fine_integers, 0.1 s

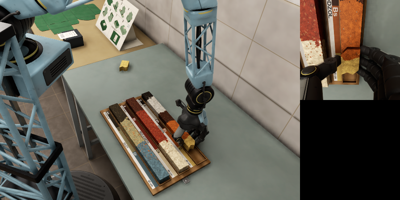R 263 -544 52, 1 0 -100, 75 -66 0, 39, tips 0 -32 176, 30 30 178, 0 31 178, -30 28 178. Base. Camera -418 -575 889, 70 21 -69, 33 -94 4
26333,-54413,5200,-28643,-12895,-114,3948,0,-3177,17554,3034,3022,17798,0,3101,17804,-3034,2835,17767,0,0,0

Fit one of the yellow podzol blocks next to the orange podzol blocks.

26479,-54212,4379,-28657,-12903,-106,2405,0,-2303,17340,3034,2566,17687,0,2446,17675,-3034,2470,17677,-2,-1,-1
